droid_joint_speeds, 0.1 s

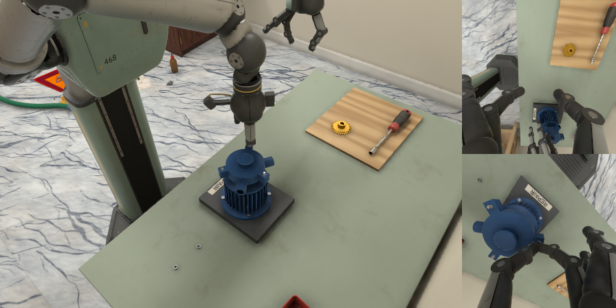R joints 128 -1 -121 96 -54 34 53, 489 51 183, 1 1 -100, -71 71 0, 0, tips 0 -8 144, 23 77 145, 0 4 143, -23 78 145. L joints 157 53 -138 117 -83 35 -39, 432 343 291, 0 0 -100, 100 0 0, 47, tips 0 33 145, 23 -103 129, 0 -32 146, -23 -103 129. Torso joints 702. Base. Camera 869 -401 761, -48 49 -73, 75 66 -5

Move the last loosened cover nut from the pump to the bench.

[0.21, -0.13, -0.30, 0.07, 0.45, 0.12, -1.84, 1.00, 0.000, 0.000, 0.000, 0.000, 0.000, 0.000, 0.000, 0.000, 0.000, 0.000, 0.000, 0.000, -0.01, 0.01, 0.00, 0.01, 0.01, -0.02, 0.01, 0.62, 0.000, 0.000, 0.000, 0.000, 0.000, 0.000, 0.000, 0.000, 0.000, 0.000, 0.000, 0.000, 0.007, 0.000, 0.000, 0.00]
